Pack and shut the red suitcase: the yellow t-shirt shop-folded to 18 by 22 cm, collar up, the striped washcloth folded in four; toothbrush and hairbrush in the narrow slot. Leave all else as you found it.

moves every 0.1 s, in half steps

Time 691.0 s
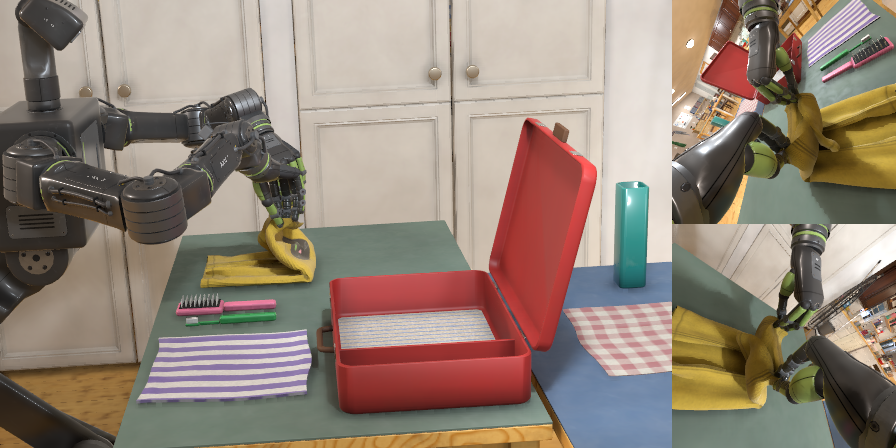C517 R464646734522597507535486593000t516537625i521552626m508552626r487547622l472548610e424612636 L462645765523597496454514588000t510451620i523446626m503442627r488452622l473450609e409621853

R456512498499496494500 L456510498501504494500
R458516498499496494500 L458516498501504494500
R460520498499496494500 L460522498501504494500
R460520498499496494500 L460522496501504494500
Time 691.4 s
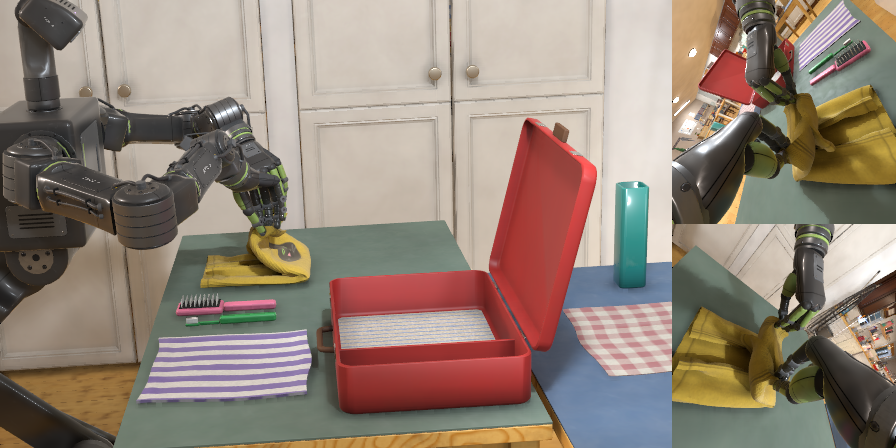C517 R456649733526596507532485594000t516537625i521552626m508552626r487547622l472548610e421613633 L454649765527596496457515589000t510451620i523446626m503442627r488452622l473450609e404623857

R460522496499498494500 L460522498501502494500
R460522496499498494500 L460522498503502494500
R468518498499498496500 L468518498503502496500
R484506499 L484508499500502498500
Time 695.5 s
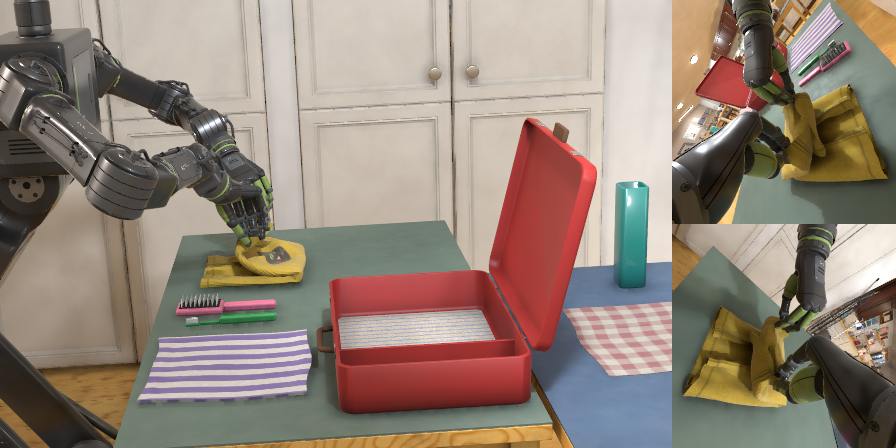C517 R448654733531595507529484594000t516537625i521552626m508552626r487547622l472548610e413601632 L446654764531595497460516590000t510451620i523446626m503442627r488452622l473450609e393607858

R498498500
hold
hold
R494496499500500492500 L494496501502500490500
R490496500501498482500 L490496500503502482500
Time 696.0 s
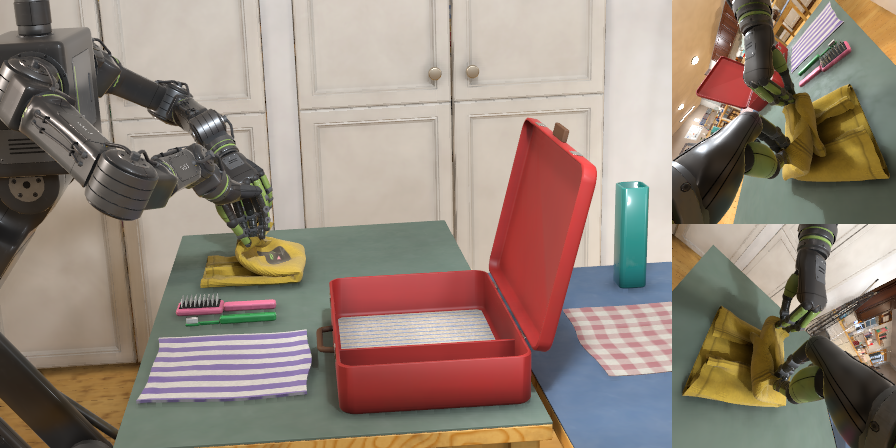C517 R448654733533594507529483594000t516537625i521552626m508552626r487547622l472548610e413601632 L446654764533594497460517590000t510451620i523446626m503442627r488452622l473450609e392607858

R486496499500498478500 L486498499502502478500
R486496499500498478500 L486498499502502478500
R488498500500498480500 L486498499504502480500
R488498500500496480500 L488498500504504480500
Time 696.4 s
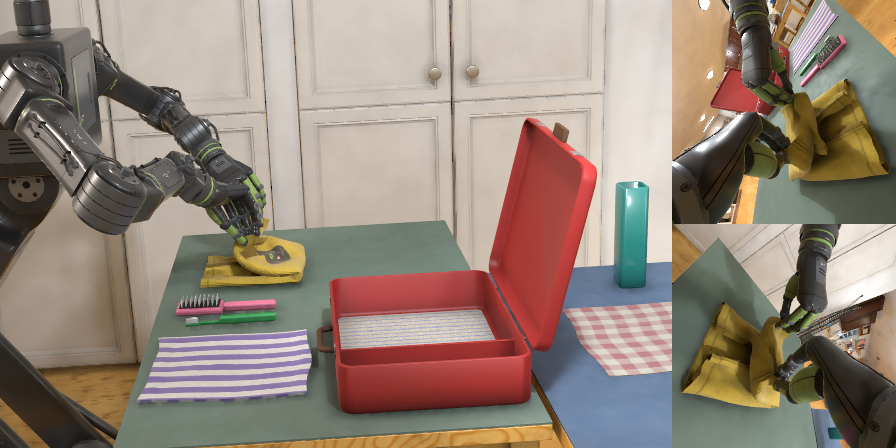C517 R446654733547588508524479595000t516537625i521552626m508553626r487547622l472548610e408606631 L443653764548588498465521591000t510451620i523446626m503442627r488452622l473450609e387611858

R488498500498496479500 L488498500502504478500
R486498499498498479500 L488498500502502478500
R486500499500498478500 L487500502504502478500
R488504500500498478500 L486502499504502478500
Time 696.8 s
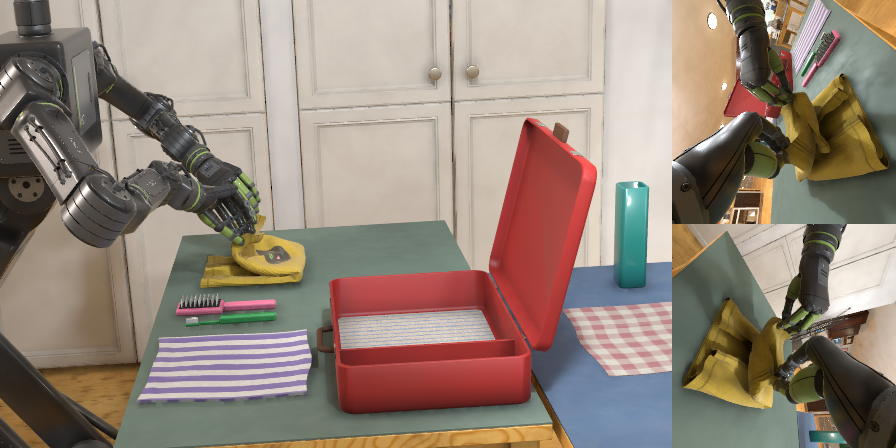C517 R444653733560579508518476595000t516537625i521552626m508553626r487547622l472548610e403611630 L442653764561579499470524592000t510451620i523446626m502442627r488452622l473450609e380614859

R488504500500498480500 L486504499504502480500
R488504500498498479500 L488504500504502480500
R488504500498498479500 L490504500504502478500
R488504500500498480500 L488504500504502478500
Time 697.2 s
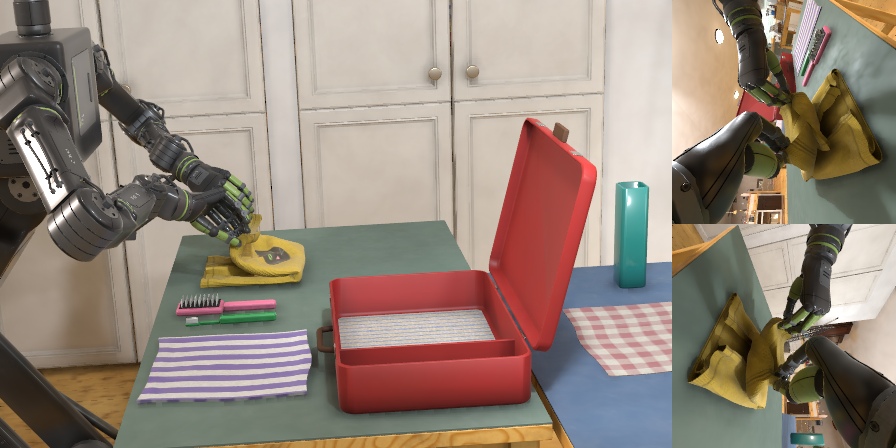C517 R442654733572569509513474596000t516537625i521552626m509553626r487547622l472548610e398616630 L440654764573569500476526594000t510451620i523446626m502442627r488452622l473450609e374619858

R488504500500498478500 L486504499504502478500
R488504498498498477500e478514500 L488504500504502478500
R488504500498500479500 L488506500504500480500
R490506500500500480500 L490506500504500480500
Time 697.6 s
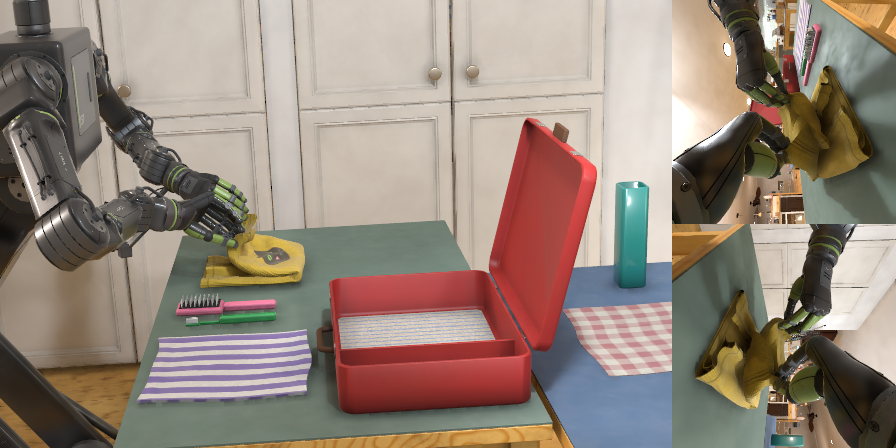C517 R440655733582557509508473596000t516537625i521552626m509553626r487547622l472548610e392620630 L438655764582557501481526595000t510451620i523446626m502442627r488452622l473450609e366622857

R490508500500500480500 L490508500502500478500
R490508500500500480500 L490508500502502478500e465514491
R490508500498500479500 L490508500504502480500
R490506498498498479500 L490506500504500480500
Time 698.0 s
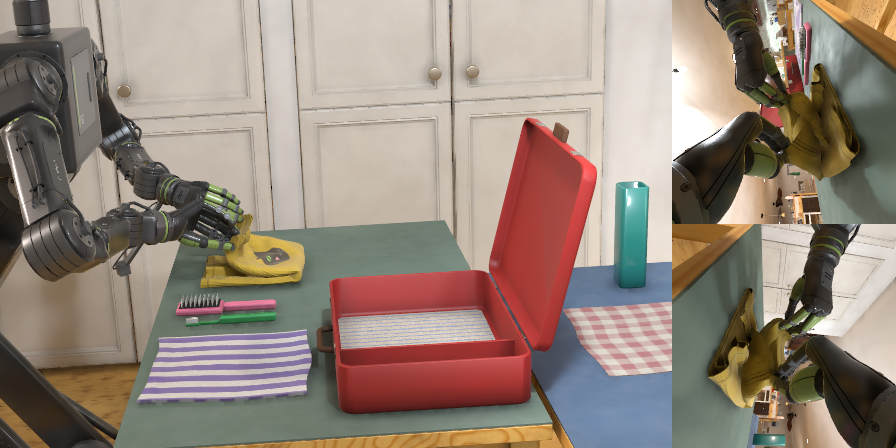C517 R438656733590543509503473596000t516537625i521552626m509553627r487547622l472548610e387624631 L436656764590543501486527595000t510451620i523446626m502442627r488452622l473450609e358626855

R492508498500500478500 L490508500504500478500
R492508498500500480500 L490506500504500480500
R494504501500500488500 L494504501502500488500
hold
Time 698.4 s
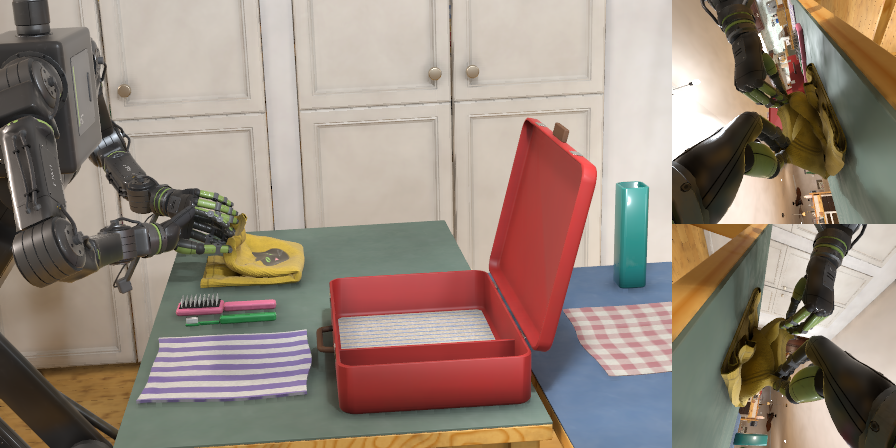C517 R436658733595531510499473596000t516537625i521552626m509553627r487547622l472548610e383626632 L434657764595531502489527596000t510451620i523446626m502442627r488452622l473450609e352628852

hold
hold
hold
R496506499498500498500 L496506499501500496500
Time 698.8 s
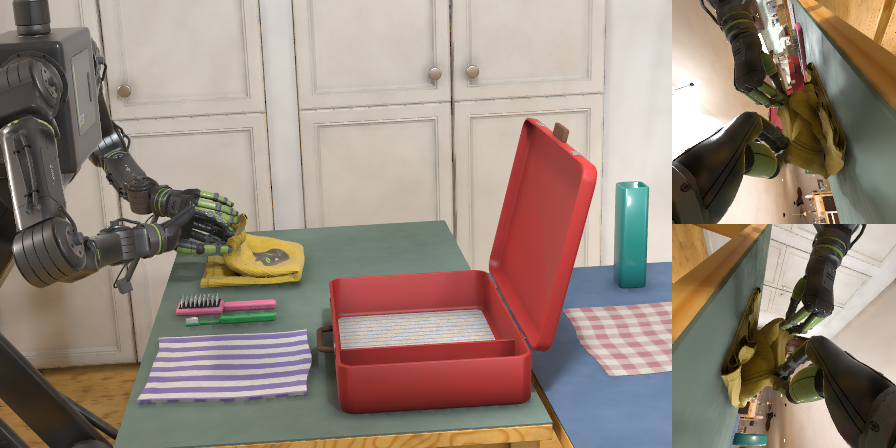C517 R436658733595531510499473596000t516537625i521552626m509553627r487547622l472548610e383626632 L434657764595531502489527596000t510451620i523446626m502442627r488452622l473450609e352628852

R490512498499500496500 L490512500501500494500
R488516500499500494500 L488516500501500494500
R490516500499500494500 L490516500503500494500
R490516500499500494500 L490514500503500494500
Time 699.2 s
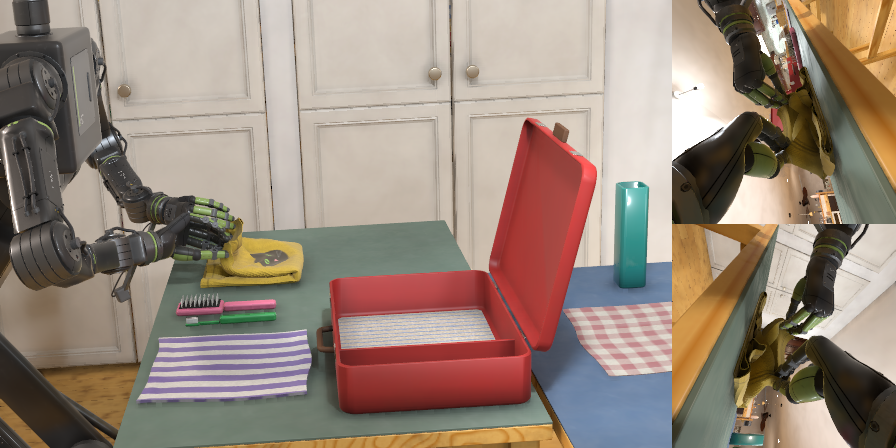C517 R434661733596527509498474596000t516537625i521552626m509553627r487547622l472548610e381628633 L432660764596527502491526596000t510451620i523446626m502442627r488452622l473450609e350629851

R490514500499498494500 L490514500501500494500
R490516500497498493500 L490516500501500494500
R490516500 L490518500503500494500
R490516500499500496500 L490516498503500496500
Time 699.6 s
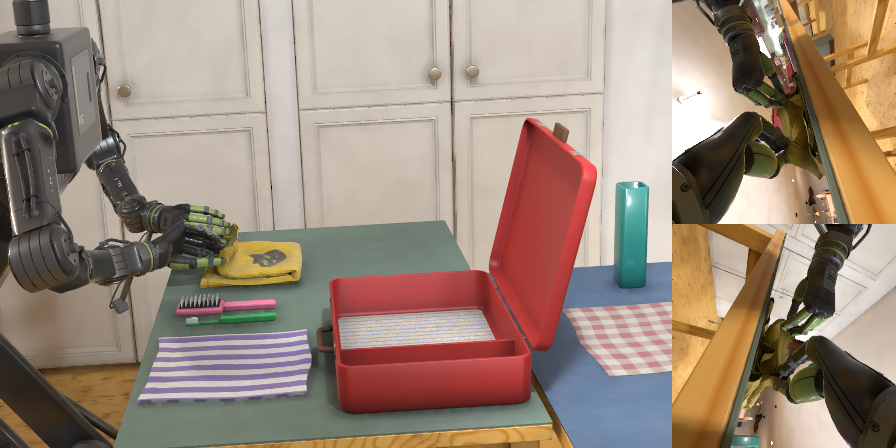C517 R432664733597523510496475597000t516537625i521552626m509553627r487547622l472548610e380629634 L430664764597522503492525597000t510451620i523446626m502442627r488452622l473450609e350630850

R492516498499500496500 L492516498503500496500
R496510499498500498500
R498502500 L500502500
L500500500
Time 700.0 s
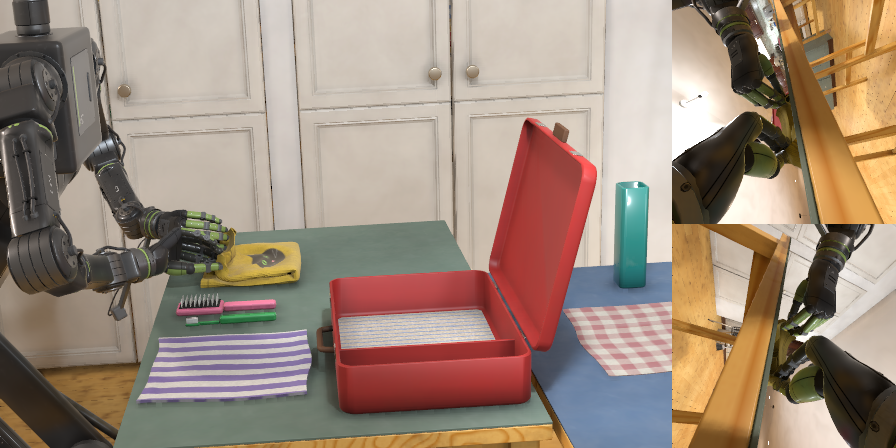C517 R430666733597521510495476597000t516537625i521552626m509553627r487547622l472548610e379630634 L429666764598521503492524597000t510451620i523446626m502442627r488452622l473450609e350631850

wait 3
R502500500
R504500499 L502500500
hold
hold
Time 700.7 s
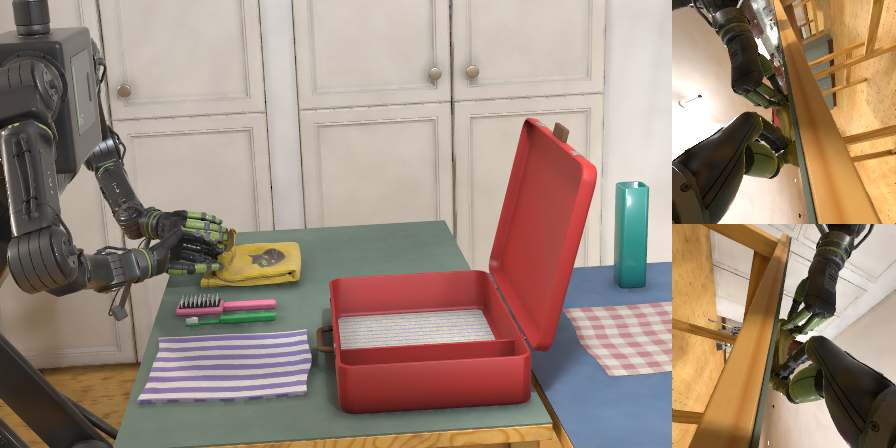C517 R431666733597521510495476597000t516537625i521552626m509553627r487547622l472548610e379630634 L429666764598521503492524597000t510451620i523446626m502442627r488452622l473450609e350631850

R500500500
hold
Rt504535482i498480490m496488493r500502500l500502500 Lt508479489i497517492m502513494r500498500l499498501
Rt501517492i499494496m496499497r499511501l498511501 Lt506496498i498505497m502503497r500492500l498491501
Rt500495499i500511499m497511499r500515500l498518501 Lt505517503i498491499m501493498r499479502l498483501
Rt500486500i500516499m500512499r500516500l500517500 Lt504525504i497484500m501489498r500483501l500480500
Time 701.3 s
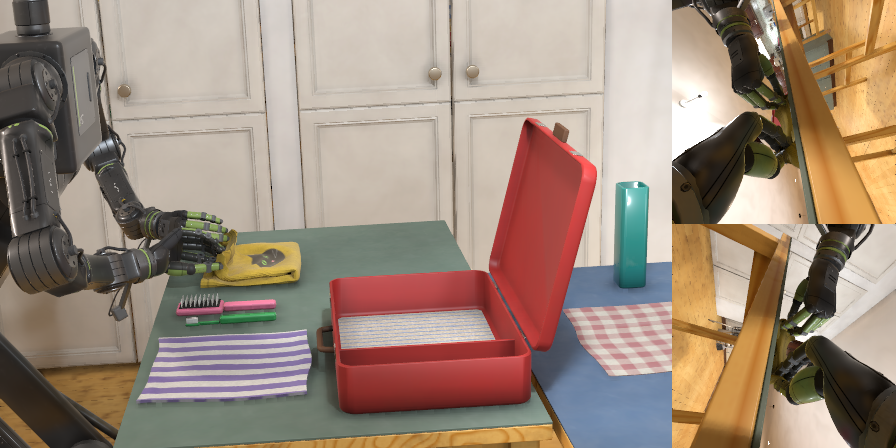C517 R431666733597521510495476597002t515539623i521556626m504556625r487556622l470558611e379630634 L429666764598521503492524597000t511452620i524445625m504440626r487444622l471442610e350631850

Rt500483500i500516499m500515499r501510499l501511499 Lt505528505i498483501m500489499r501491499l502487499
Rt500488501i500510500m500509500r500509500l501506499 Lt501516502i498489501m500494500r501495499l501494499
Rt500496500i500503500l501505499 Lt500505500i498497500r500496499l501498499
Ri500499500m500501500r500504500 Lt499499500i499501500m500501500
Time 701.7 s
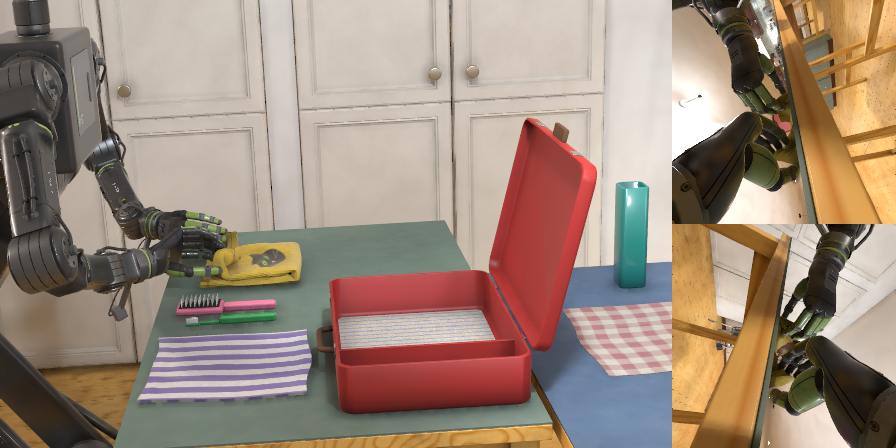C517 R431666733597521510495476597032t515523624i521571625m504570625r487569622l472570609e379630634 L429666764598521503492524597033t516478624i521429625m504430625r488432622l472429609e350631850

Rt500501500
Rm500499500
Lt500499500
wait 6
R493498497 L491498504500502502500
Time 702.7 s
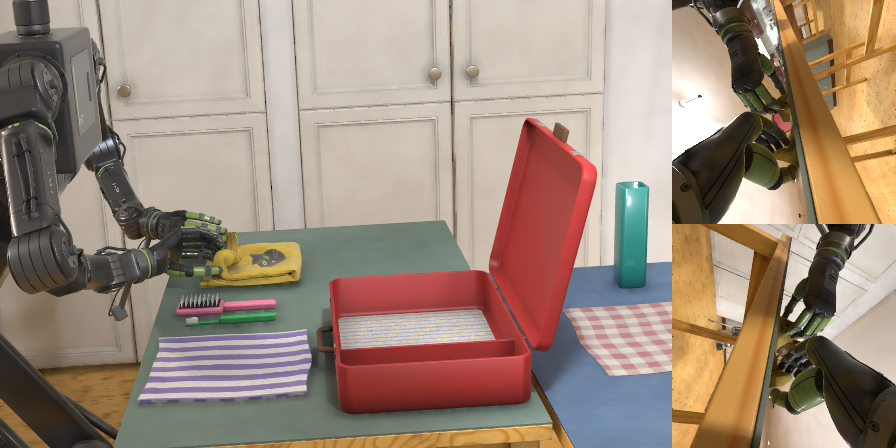C517 R431666733597521510495476597030t515524624i521569625m504569625r487570622l472572609e379630634 L429666764598521503492524597030t515476624i521430625m504431625r488430621l472428609e350631850

R483498491500500502500 L482498507
R480498490499500504500 L480498508500500502500
R481498490 L480498506499500504500
R482498488500500502500 L480498506
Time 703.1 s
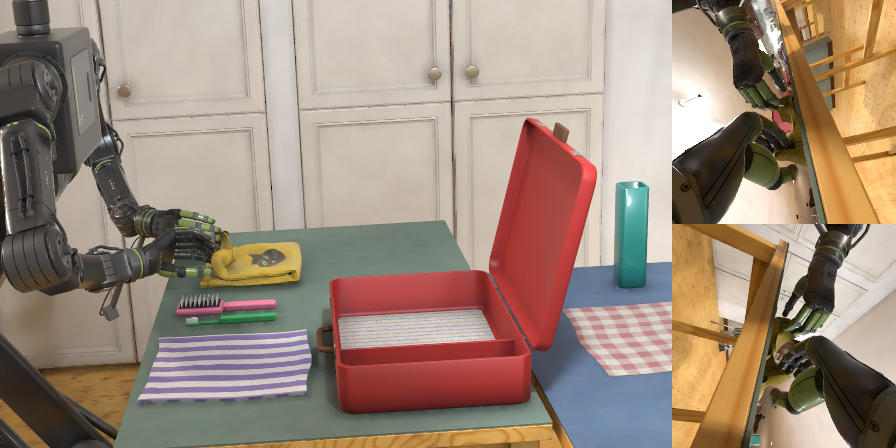C517 R427666731597523510496476597030t515524624i521569625m504569625r487570622l472572609e377629632 L425666766597522502492524597030t515476624i521431625m504431625r488430621l472428609e348628852

R482498488499500504500 L480500508499500504500
R485496485500500508500 L483498513501500506500
R490494480500500510500e502480480 L486494518500500510500
R490492478500500512500 L488492520500500512500
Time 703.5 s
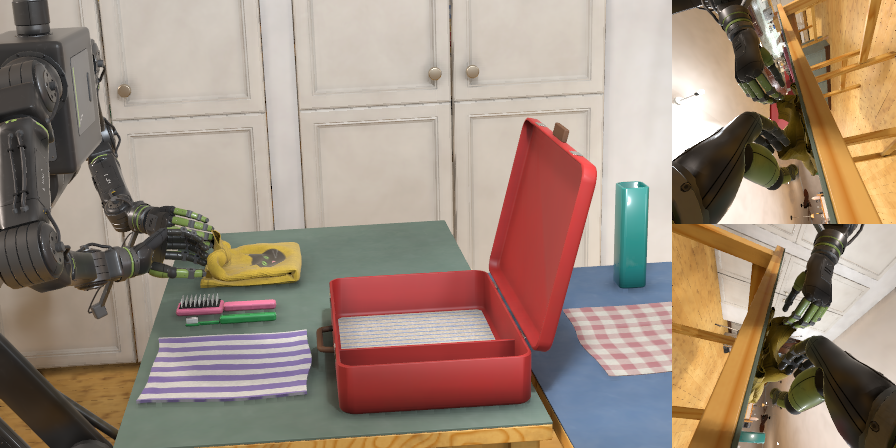C517 R423666727596528510497476597030t515524624i521569625m504569625r487570622l472572609e376626629 L421666769596528502491524597030t515476624i521431625m504431625r488430621l472428609e346625855

R490492478500500512500 L488492522500500512500
R490494478498500512500 L488492520500500512500
R492494480498500512500 L488492518500500512500
R494494489 L492494511
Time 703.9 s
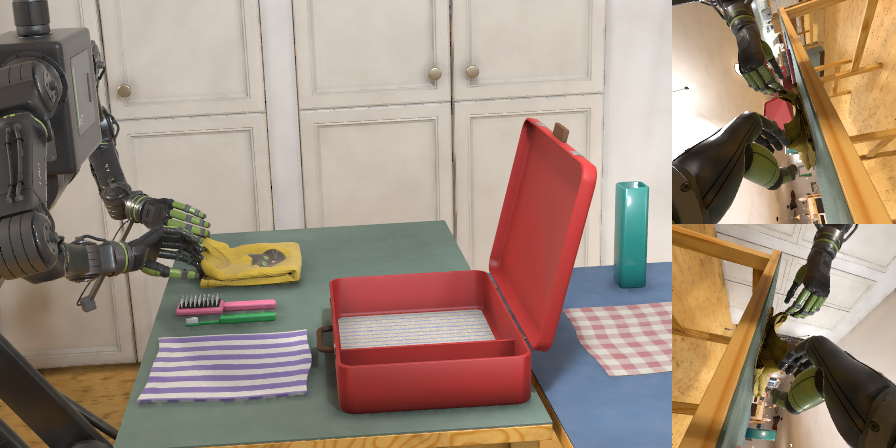C517 R421665723593537509499477597030t515524624i521569625m504569625r487570622l472572609e375620624 L418664773593537502489523597030t515476624i521431625m504431625r488430621l472428609e345619860

hold
hold
hold
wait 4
R500496488501500504500 L500496512499500504500
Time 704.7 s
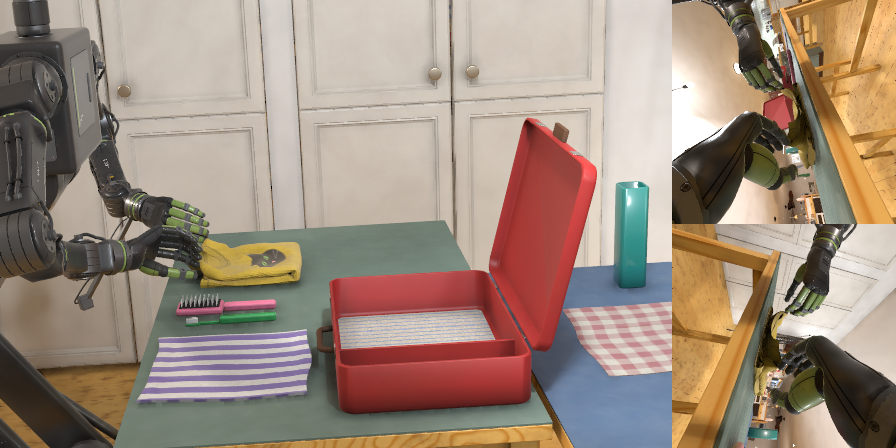C517 R421664722592537509499477597030t515524624i521569625m504569625r487570622l472572609e375620624 L417664774593537502489523597030t515476624i521431625m504431625r488430621l472428609e345618860

R499492475500500508500 L495492524498500508500
R497492471498500510500 L495492528500500510500
R497492473498500510500 L495492528500500510500
R499492473500500508500 L495492528498500508500
